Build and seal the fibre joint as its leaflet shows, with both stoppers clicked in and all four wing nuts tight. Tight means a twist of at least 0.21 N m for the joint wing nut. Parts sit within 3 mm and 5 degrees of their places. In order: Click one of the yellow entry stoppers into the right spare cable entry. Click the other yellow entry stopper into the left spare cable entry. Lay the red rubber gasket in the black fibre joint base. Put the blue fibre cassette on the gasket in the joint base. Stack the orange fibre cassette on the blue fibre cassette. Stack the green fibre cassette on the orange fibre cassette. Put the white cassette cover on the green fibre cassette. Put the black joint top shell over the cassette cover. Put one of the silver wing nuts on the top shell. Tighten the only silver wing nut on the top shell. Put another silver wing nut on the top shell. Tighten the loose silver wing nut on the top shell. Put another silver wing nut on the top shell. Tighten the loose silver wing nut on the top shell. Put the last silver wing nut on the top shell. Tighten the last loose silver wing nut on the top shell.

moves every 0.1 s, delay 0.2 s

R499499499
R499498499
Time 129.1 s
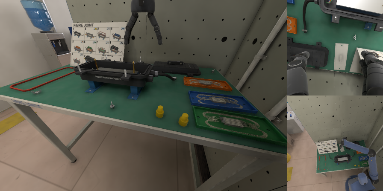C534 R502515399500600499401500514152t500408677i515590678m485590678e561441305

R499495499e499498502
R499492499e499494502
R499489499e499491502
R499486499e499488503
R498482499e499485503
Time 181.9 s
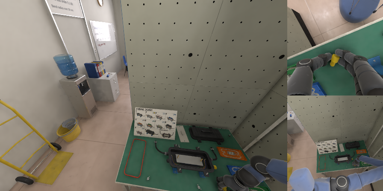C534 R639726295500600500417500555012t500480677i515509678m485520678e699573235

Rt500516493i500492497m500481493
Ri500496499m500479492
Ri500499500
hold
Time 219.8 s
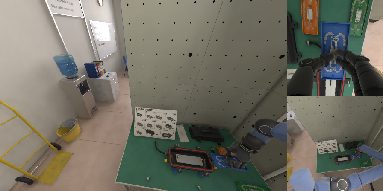C534 R646689326500600501488501401004t500485675i515512677m485512677e699560244

R449490507t500523488i500481491e494498537
R448491507t500524487m500482491e493497540
R447493506500501500500e489499544
R447494507e488500546
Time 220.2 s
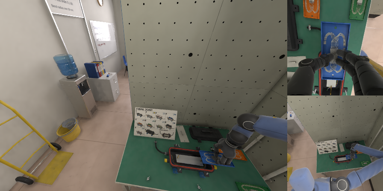C534 R625685329500600500488500401004t500485675i515512677m485512677e696559261

R447497507e484501548
R448500507e482503548
R452504506e482505544
R458508505e483508538
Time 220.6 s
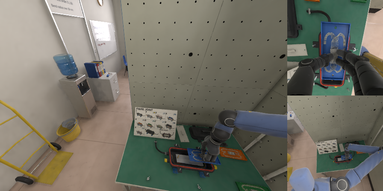C534 R600684332500600500487500401004t500485675i515512677m485512677e688559284

R472511503e488510524
R484511501e494509512
R493506499
R497502498
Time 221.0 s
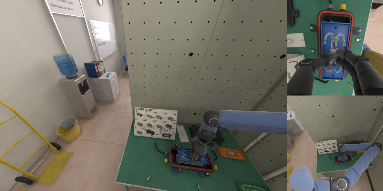C534 R591688334500600500487500401004t500485675i515512677m485512677e682562297

hold
hold
hold
hold
hold
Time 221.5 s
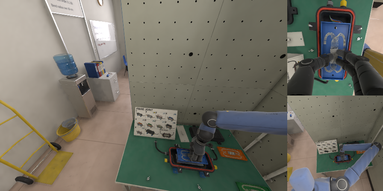C534 R590689334500600500487500401004t500485675i515512677m485512677e681563298

R500502500
R501507501
R501507500
R500505500
R499504499
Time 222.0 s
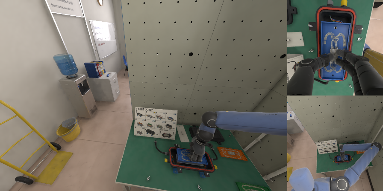C534 R591692334500600500487500401004t500485675i515512677m485512677e681564297

R498505499
R499509499
R499513499
R499514499500500500500
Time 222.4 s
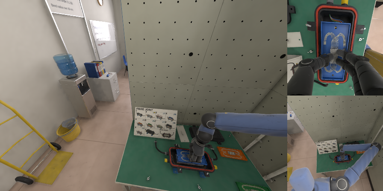C534 R590694334500600500487500401004t500485675i515512677m485512677e681566298

R498514499
R499514499e498505501
R499512499e499504500
R498507500e499505499
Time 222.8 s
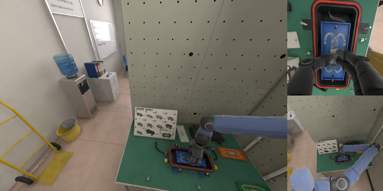C534 R590701334500600500487500401004t500485675i515512677m485512677e680570299

R499504499
R499500499
hold
hold
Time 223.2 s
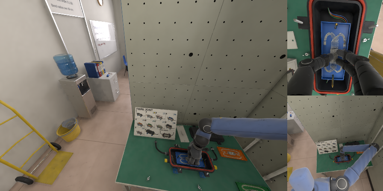C534 R591705334500600500487500401004t500485675i515512677m485512677e679571300

Rt500521489i500483492m500484492
Rt500511495i500493496m500493497
Rt500498500i500504500m500504500
Rt500493502i500508501m500508501
Rt500491502i500509501m500509501
R499499499i500506501m500506501
Rt500493501
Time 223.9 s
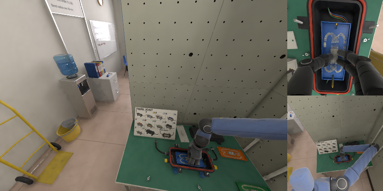C534 R590705334500600500487500401014t500482676i515518678m485519678e679571299

Rt500496501
Rt500499500
Rt500502500
R499492499
R499481499t500502500
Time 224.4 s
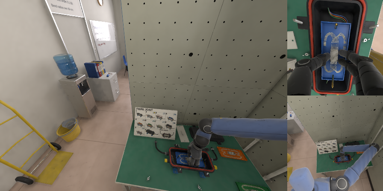C534 R590705334500600500487500401023t500475677i515521678m485521678e679571299

R506472501
R520466503t500501500
R536471506499501500500
R548482508e521486458
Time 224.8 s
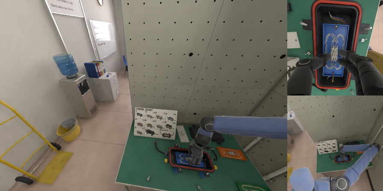C534 R595695335500600500487500401021t500478677i515521678m485521678e683566294

R555494509e519491458
R558499510500501499500e518495458
R557503509e514498463
R557504510e511498468
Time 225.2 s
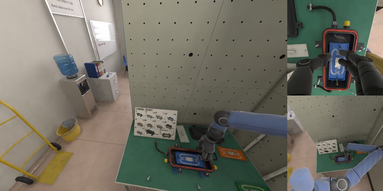C534 R614691339499600499486499401020t500478677i515521678m485521678e691561277

R555507510
R556508509501501499500
R556510509
R556511509501501500500
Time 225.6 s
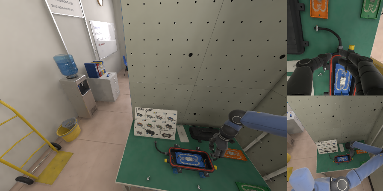C534 R641695344500600499485499401020t500478677i515521678m485521678e695561265

R556512509e502502491
R555513508500501499500e501502496
R555514509e500503499
R553515509501501499500e499505503
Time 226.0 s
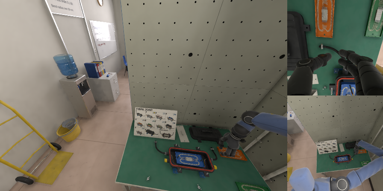C534 R663700348499600499484499401020t500478677i515521678m485521678e696563260

R552515509
R548517508
R539517506
R527515504501501499500
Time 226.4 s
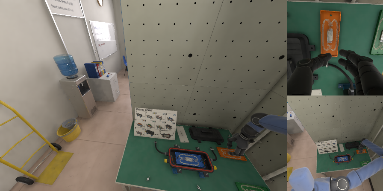C534 R686709352499600499483499401020t500478677i515521678m485521678e695566262

R513510502
R503503501
hold
hold
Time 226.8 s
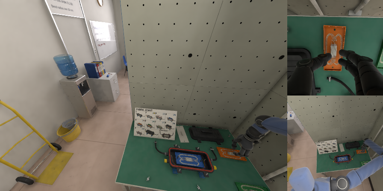C534 R696715354499600499482499402020t500478677i515521678m485521678e694568264

hold
R499499499
hold
hold
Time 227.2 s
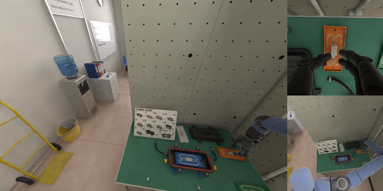C534 R696715354500600500482500402020t500478677i515521678m485521678e695568264

hold
R498507500
R498516501500500499500
R498521502
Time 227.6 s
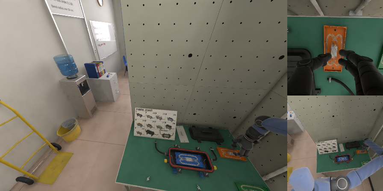C534 R696716354500600500482500402020t500478677i515521678m485521678e694569265

R498520501
R499516500
R498510499
R499504498
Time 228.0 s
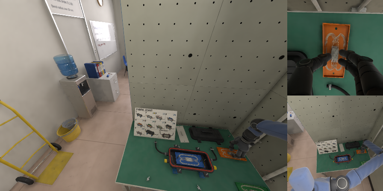C534 R696725355500600499482499402020t500478677i515521678m485521678e693573269

hold
hold
hold
Ri500496500m500496500
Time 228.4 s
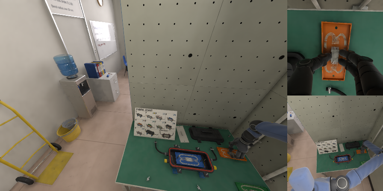C534 R696727355500600500482500402020t500478677i515521678m485521678e693573269

Ri500495500
Ri500495500m500495500
Rt500502500i500499500m500500499
Rt500506498i500497499m500498499
Rt500507498m500497499
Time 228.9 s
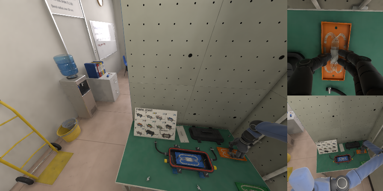C534 R696726355500600500482500402017t500478677i515517678m485518678e693573269

R499497499i500496498
hold
Rt500503499i500497499m500498499
Rt500503499i500498499m500498499
R498497499t500503499i500497499m500497499
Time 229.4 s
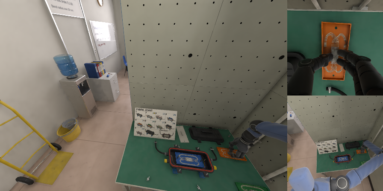C534 R696726355500600500482500402006t500485675i515514677m485514676e693573269

Rt500503499
R499497500t500503499i500497500m500497500
Rt500504498i500496499m500497499
Rt500505498m500496499
Rt500506498i500495498
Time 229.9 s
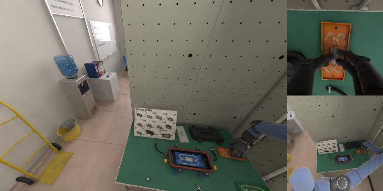C534 R696726355500600500482500402005t500486675i515513677m485513677e693573269

Rm500495498
Rt500507497i500494498
Rt500508497m500494498
Rt500509496i500493497
Ri500492497m500493497
Rt500510496m500492497
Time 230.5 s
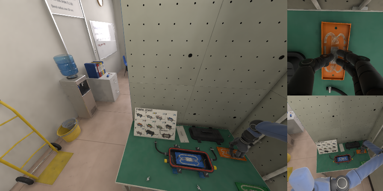C534 R696726355500600500482500402005t500486675i515513677m485513677e693573269

Rt500511495i500491496
R499497499m500491496
Rt500512494i500490496
Rt500513494m500490496
Rt500514493i500489495
hold
Rt500515493i500488495m500488495
R499494499
R499488499t500517492i500487494m500487494
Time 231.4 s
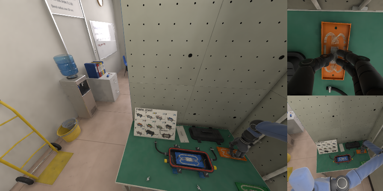C534 R696726355500600500482500402005t500486675i515513677m485513677e693573269

R497480498
R492471498t500518491i500485494m500486494
R483464497
R473461494t500519490i500484493m500485493e504486488
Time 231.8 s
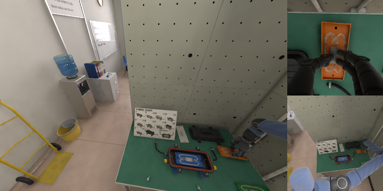C534 R694716355501600500482500402004t500486675i515513677m485513677e694570265

R464463492500499500500e504487489
R457467492t500521489i500483492m500484493e502490492
R453472491e501495497
R452475491t500522488i500482491m500483492e500495501
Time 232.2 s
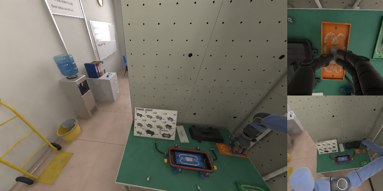C534 R679702352501600501483501401004t500486675i515513677m485513677e696565258

R451480490499499501500e500499501
R450481491t500523487i500481491m500482491e499497505
R449483490e498497509
R449485490e498497510
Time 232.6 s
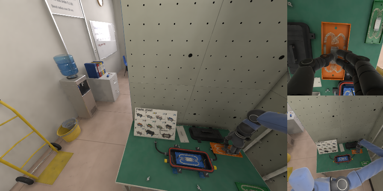C534 R661694348501600501484501401004t500486675i515513677m485513677e696562258

R448487490499499501500
R448487491
R448489490
R447491490500499500500
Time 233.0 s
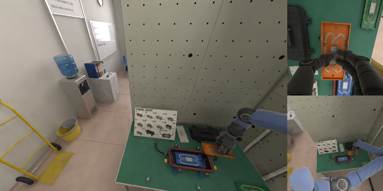C534 R637688343501600500485500401004t500486675i515513677m485513677e695561263

R447493490e492501526
R447494489e490500529
R446496490e488500533
R446499490499499501500
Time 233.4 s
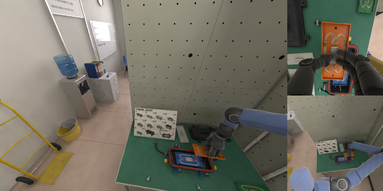C534 R615686339501600501486501401004t500486675i515513677m485513677e692562275

R450503490
R454506491
R464510493
R477512495e490509517
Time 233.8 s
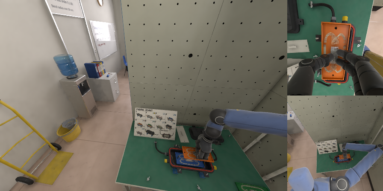C534 R597688335501600500486500401004t500486675i515513677m485513677e685564291

R489509497e495505507
R495503498
hold
R499499499
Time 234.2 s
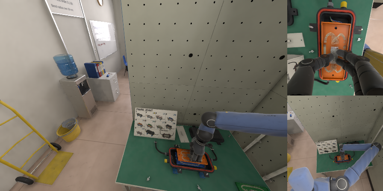C534 R591692334500600500486500401004t500486675i515513677m485513677e681566297

hold
hold
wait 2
R500501499500499500500
R500504499499499499500
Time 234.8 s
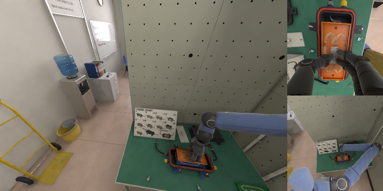C534 R591692334500600500486500401004t500486675i515513677m485513677e681567297

R499505499
R498505500
R499505499
R500505498
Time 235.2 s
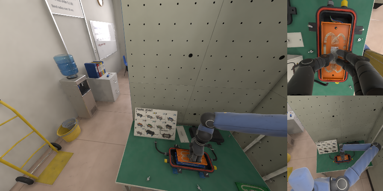C534 R591694334501600499487499401004t500486675i515513677m485513677e680568298

R499509499
R499513499
R499515499
R499513499
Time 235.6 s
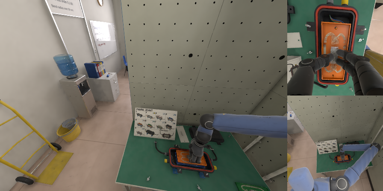C534 R591699334501600499487499401004t500486675i515513677m485513677e680571298

R499508499
R498503499
hold
R499500499
